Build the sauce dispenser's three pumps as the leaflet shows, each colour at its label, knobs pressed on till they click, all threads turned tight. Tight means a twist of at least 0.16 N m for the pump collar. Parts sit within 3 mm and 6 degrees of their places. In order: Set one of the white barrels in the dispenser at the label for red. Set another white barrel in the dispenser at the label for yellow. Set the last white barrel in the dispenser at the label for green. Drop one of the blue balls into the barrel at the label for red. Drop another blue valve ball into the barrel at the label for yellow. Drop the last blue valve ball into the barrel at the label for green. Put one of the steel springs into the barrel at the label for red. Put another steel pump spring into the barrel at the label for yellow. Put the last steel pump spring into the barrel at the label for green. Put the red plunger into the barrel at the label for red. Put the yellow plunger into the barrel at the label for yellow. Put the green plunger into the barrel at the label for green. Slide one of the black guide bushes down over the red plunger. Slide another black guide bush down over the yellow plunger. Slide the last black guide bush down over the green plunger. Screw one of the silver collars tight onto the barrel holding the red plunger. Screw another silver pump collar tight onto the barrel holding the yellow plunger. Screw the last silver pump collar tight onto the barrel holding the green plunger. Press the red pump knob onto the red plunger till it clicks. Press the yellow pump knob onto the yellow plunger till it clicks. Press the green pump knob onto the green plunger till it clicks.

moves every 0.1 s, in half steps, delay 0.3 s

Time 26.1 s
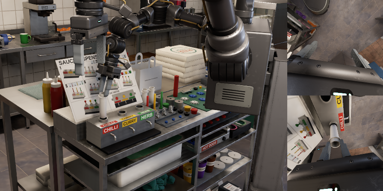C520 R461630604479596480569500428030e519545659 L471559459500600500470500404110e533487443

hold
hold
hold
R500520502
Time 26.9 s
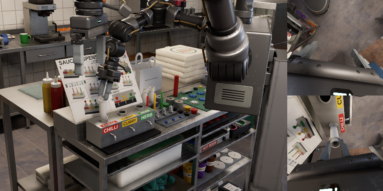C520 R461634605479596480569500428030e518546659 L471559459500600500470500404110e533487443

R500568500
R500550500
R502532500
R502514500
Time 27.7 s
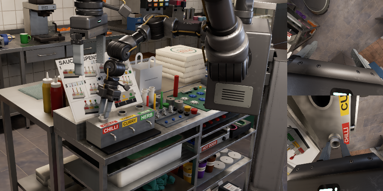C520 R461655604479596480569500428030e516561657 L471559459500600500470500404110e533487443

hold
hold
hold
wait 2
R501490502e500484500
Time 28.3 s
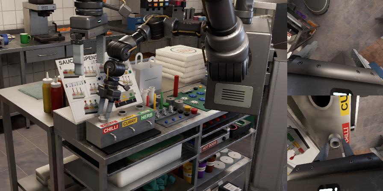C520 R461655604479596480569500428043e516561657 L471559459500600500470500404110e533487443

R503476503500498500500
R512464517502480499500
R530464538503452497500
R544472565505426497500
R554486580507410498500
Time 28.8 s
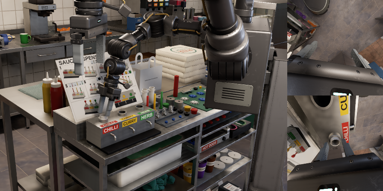C520 R462652605479596480570500429043e516559657 L471559459500600500471500404110e533487443

R560496589507402498500e525460533
R560500591509400498500e522466526
R560500589508400500500e522480528
R559502585510400501500e521492530
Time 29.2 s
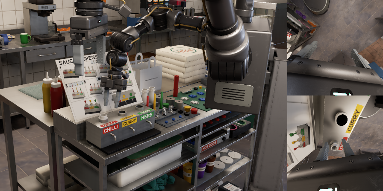C520 R470647617492597476596501471043e521552665 L471559459500600500470500404110e533487443

R560502583508400502503e524500535
R558502589507400504500e528504538
R555500594507400506500e533496541
R552500598507400506500e536500544
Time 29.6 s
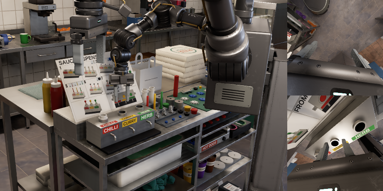C520 R482648634507598482593501537043e525547671 L471559459500600500470500404110e533487443

R552502596507400506500e543504550
R554502590504400507500e549502552
R554502582502398507500e555502553
R554502582500398508500e566500558
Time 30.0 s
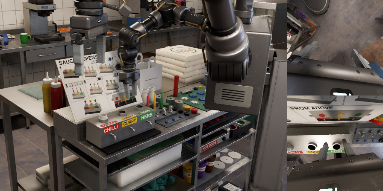C520 R493648653512599493549501587046e532547679 L471559459500600500470500404110e533487444

R553502585500400508503e575510562
R551500593498400508500e585506563
R542498605499400506500e583498554
R524496619496400507500
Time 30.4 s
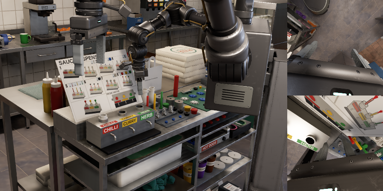C520 R503648669508600501483500599046e543548690 L471559459500600500470500404110e533488444

R508500624495406505500e560510534
R498508615495414503500e541528525
R494518591498432501500e517532513
R488520571498452501500
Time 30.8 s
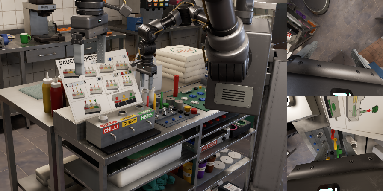C520 R510648691502600502426500567049e558548701 L471559459500600500470500404110e533488444

R488520547498472501500
R493518521
R499514506502496500500
R500508500
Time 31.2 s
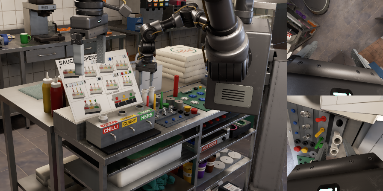C520 R509651708500600500405500531049e563553704 L471559460500600500470500404110e533487443

hold
hold
hold
hold
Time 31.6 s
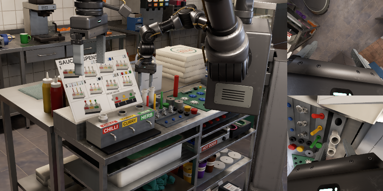C520 R508653710500600500404500528049e562554703 L471559459500600500470500404110e533487443

R500510498
R502520499
R502528500
R500526502
R500524500
R500516500
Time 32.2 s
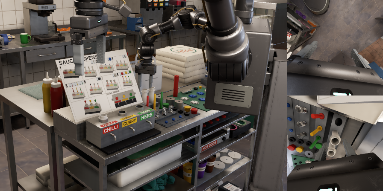C520 R508655709500600500404500528049e562556703 L471559459500600500470500404110e533487443

hold
hold
R502500499
R502500499500500500477
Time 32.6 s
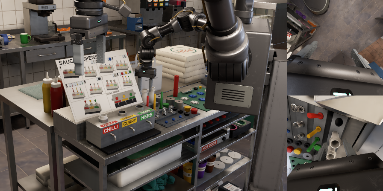C520 R508660710500600500404500528049e561558703 L471559460500600500470500404110e533487443

R500500500
hold
hold
hold
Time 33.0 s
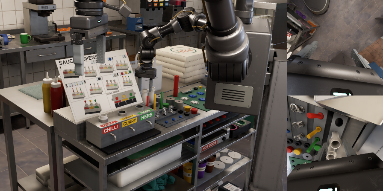C520 R509660709500600500404500528049e561558703 L471559459500600500470500404110e533487443

hold
R500500500500500500494
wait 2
R502482500
R502458500
R500420500
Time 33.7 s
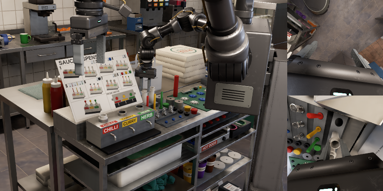C520 R508660710500600500404500528030e560558703 L471559459500600500470500404110e533487443

R501392494
R504378474
R509382447498502500500
R511410414498504500500
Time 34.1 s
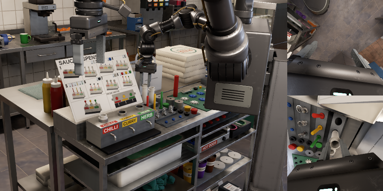C520 R508650710500600500404500528030e563554704 L471559460500600500470500404110e533487443

R509444389500506500500e502464492
R502472370500506498500e475474483
R488486359499508498500e451480473
R471496354499508498500e425488461
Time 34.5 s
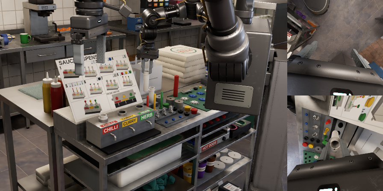C520 R510630698499600500405499530030e568543704 L471559459500600500470500404110e533487443

R455500352498510500500e408490446
R439494359498510500500e397472425
R430490367498510500500e398466413
R428486375500508500500e404474408
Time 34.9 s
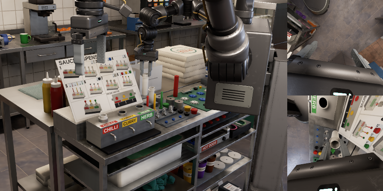C520 R507627671500600501406500535030e560539699 L471559460500600500470500404110e533487443

R433488382500508502500e415490413
R445492406500508502500e436498428
R460496430e453500443
R474498454498504500500e470500462
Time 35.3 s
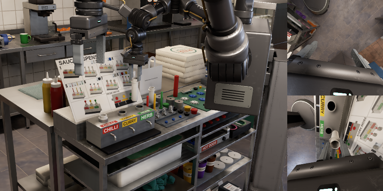C520 R493625646500600500409500541030e540534683 L471559459500600500470500404110e533487444

R484498473
R493500488
hold
hold
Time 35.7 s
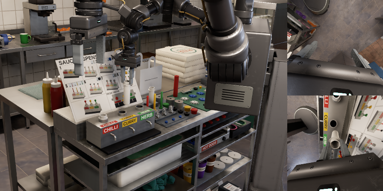C520 R486624632500600500410500544030e529533671 L471559459500600500470500404110e533487444

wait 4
R494504484
R486510467
R482520458502500500500
R483528463
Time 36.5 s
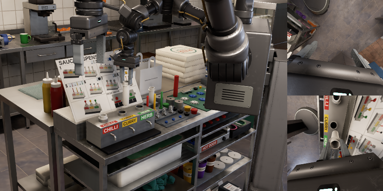C520 R485624632500600500410500544030e528533670 L471559459500600500470500404110e533487443

R489530477
R494528490
R500522500
R501518502
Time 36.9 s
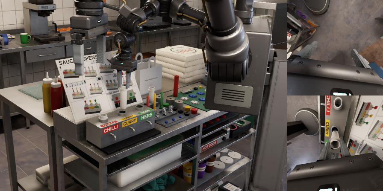C520 R482628625500600500410500544030e524536664 L471559459500600500470500404110e533487444

hold
R500504500
hold
hold
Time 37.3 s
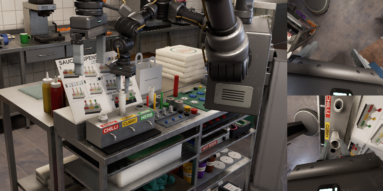C520 R482633624500600500410500544030e522539663 L471559460500600500470500404110e533487443

hold
R502520500
R500542500
R500566500
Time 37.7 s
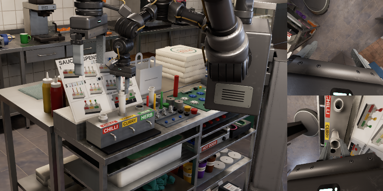C520 R482633624500600500410500544030e522540663 L471559459500600500470500404110e533487443

R498576500
R500578500
R502570500
R500550500
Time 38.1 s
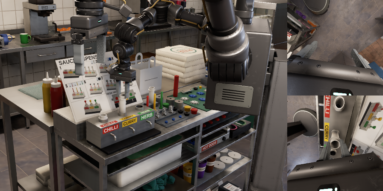C520 R482640624500600501410500544030e521544662 L471559459500600500470500404110e533487443

R502530500
R500514500
hold
hold
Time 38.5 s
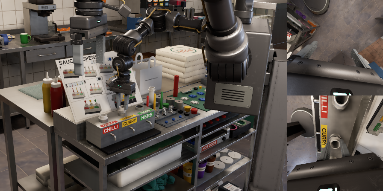C520 R482654624500600500410500544030e519554662 L471559459500600500470500404110e533487443

hold
R500500500500500500513
hold
hold
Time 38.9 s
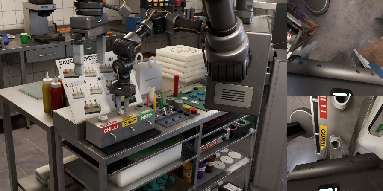C520 R482656624500600500410500544030e519556661 L471559459500600500470500404110e533487443

hold
R502496500
R503482503
R510468511500502500500
R530464538500506500500
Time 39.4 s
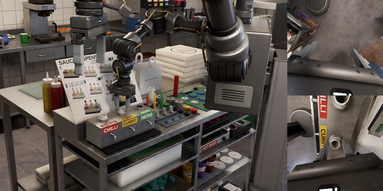C520 R481656624500600500410500544043e518556661 L471559459500600500470500404110e533487443

R555472569500510500500
R575486597500512500500e567482595
R583498612498514500503e580490601
R584508624498516500500e591496599
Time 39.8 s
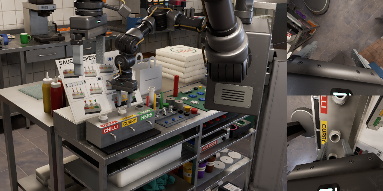C520 R485650628500600501411500547043e521552665 L471559459500600500470500404110e533487443

R579510629500516500500
R567510626500514500500
R556508623500514500500
R542506626500514500500
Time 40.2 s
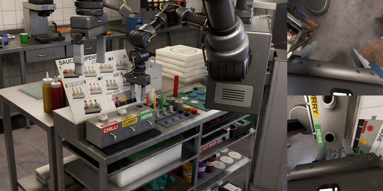C520 R501650650500600500417500555046e536550684 L471559460500600500470500404110e533487443

R534504634500514500500e586518551
R528506643500512498503e580518543
R526508649500512498500
R522508644502512500500
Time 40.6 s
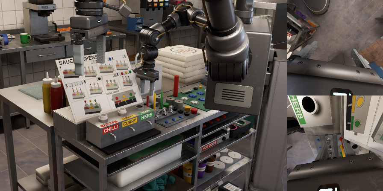C520 R511651675499600500422500563046e555551700 L471559459500600500470500404110e533487443

R519506631502512500500
R515506605502510500500
R511502579e513518505
R506502551502504500500
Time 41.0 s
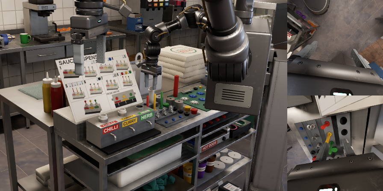C520 R516653703500600499428500569046e569554706 L471559460500600500470500404110e533488444

R502500532
R500500515
hold
R500500500
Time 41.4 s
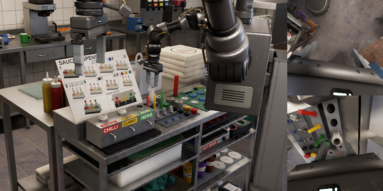C520 R518654718500600500431500572049e572557708 L471559459500600500470500404110e533488444

hold
hold
R500510500
R500520500
R502528499
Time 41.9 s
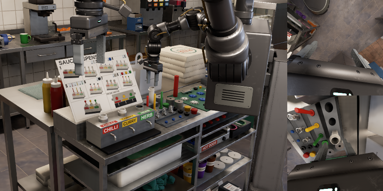C520 R518654719500600500431499572049e572557708 L471559459500600500470500404110e533488444

R500526500
R500522500
R500514500
R500506498
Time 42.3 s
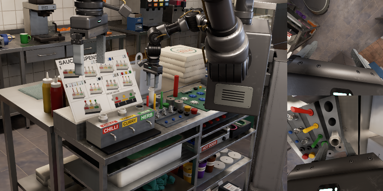C520 R518657719500600500431499572049e572559708 L471559459500600500470500404110e533488444

hold
hold
R500500500500500500477
hold
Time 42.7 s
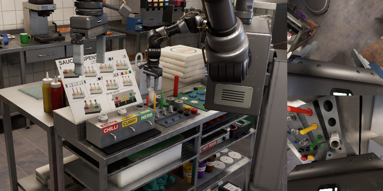C520 R518660719500600500431499572049e571561707 L471559459500600500470500404110e533488444

hold
hold
hold
hold
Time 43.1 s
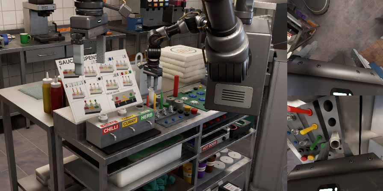C520 R518660719500600500431499572032e571561707 L471559459500600500470500404110e533488444

R500500500500500500494
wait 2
R500482500
R500458500
R500420500
R501392494
R499376473
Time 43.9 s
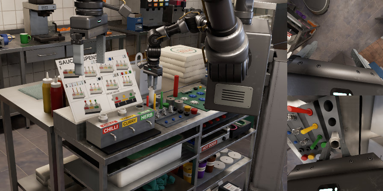C520 R518658719500600500431499572030e571560707 L471559459500600500470500404110e533488444

R493380447e510434494
R488408418e497436489
R483438395e481448485
R480470367e466462481
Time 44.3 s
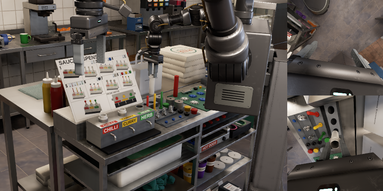C520 R518638716499600500431499572030e575552708 L471559460500600500470500404110e533488444

R476484350e449464473
R476494341e436470467
R478498342e425478461
R478494350e421482455
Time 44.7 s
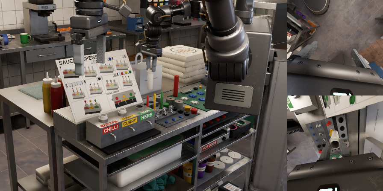C520 R515627694499600501431499572030e573541706 L471559459500600500470500404110e533487443

R480490365e423482452
R485490389e435484455
R489494415
R493496447
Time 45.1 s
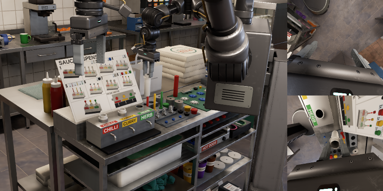C520 R510626665500600501431499572030e559536698 L471559459500600500470500404110e533488444

R496498468
R498500485
R500500494498500500500
hold
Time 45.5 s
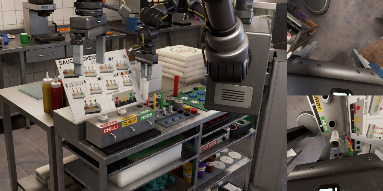C520 R508624650500600501431499572030e549534691 L471559459500600500470500404110e533488444

hold
hold
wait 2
R486506488
R475512475
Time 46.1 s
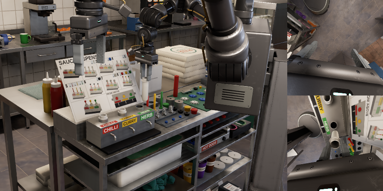C520 R508624649500600500431500572030e547534690 L471559459500600500470500404110e533488444

R467520467
R470526472
R482530483500500502500
R493528494
R502524500
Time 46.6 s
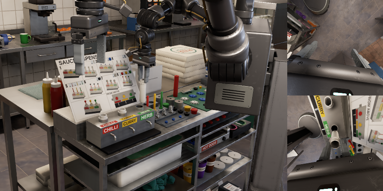C520 R504626645500600500431500572030e543535686 L471559460500600500470500404110e533488444

R501516502
R502510500
hold
hold
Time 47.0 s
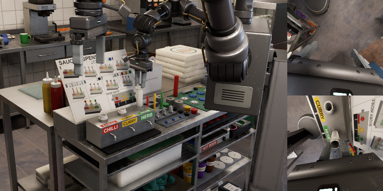C520 R501632643499600500431500572030e539539685 L471559459500600500470500404110e533488444

hold
hold
R500518502
R500542502
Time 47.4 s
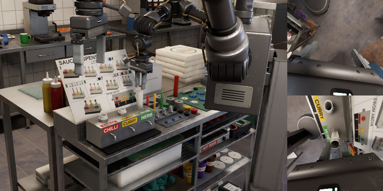C520 R502633643499600500431500572030e539540685 L471559459500600500470500404110e533488444

R500568500
R498576500e483544494
R500578500e482546491
R500568500e487544495
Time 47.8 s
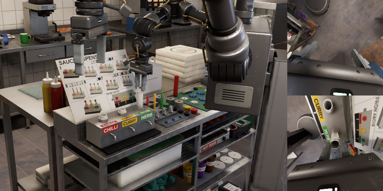C520 R502637643499600500431500572030e538542685 L471559459500600500470500404110e533488444

R502550500
R502532500
R500514500
hold
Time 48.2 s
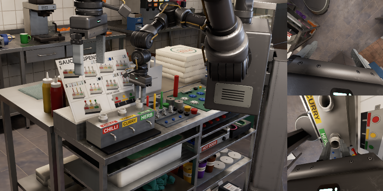C520 R501651643500600500431500572030e535551684 L471559459500600500471500404110e533487443

hold
hold
R500500500500500500513
hold
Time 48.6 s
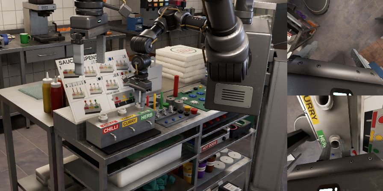C520 R501656643499600500431500572030e535555684 L471559459500600500470500404110e533488444

hold
hold
hold
hold
R502492500
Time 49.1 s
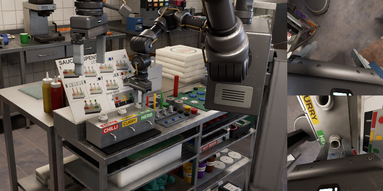C520 R501656643499600500431500572043e535555684 L471559459500600500470500404110e533488444

R504480501
R520474509500500500497
R548478522
R581496539
R603514551
